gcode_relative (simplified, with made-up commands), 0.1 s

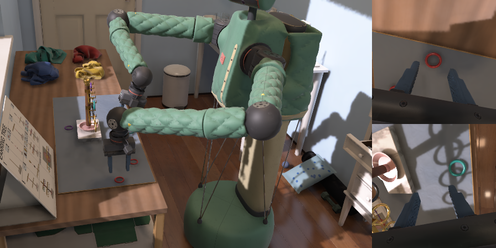R 651 95 94, 36 -1 -93, -93 1 -36, 52. L 728 423 66, 0 0 -100, 100 -1 0, 52. Base. Camera 933 1677 973, -30 -82 -49, -95 30 8

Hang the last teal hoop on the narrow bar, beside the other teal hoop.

T1 G91 G1 X-5.4 Y-3.8 Z-6.1 A0.1 B3.8 C-0.1 S51.9
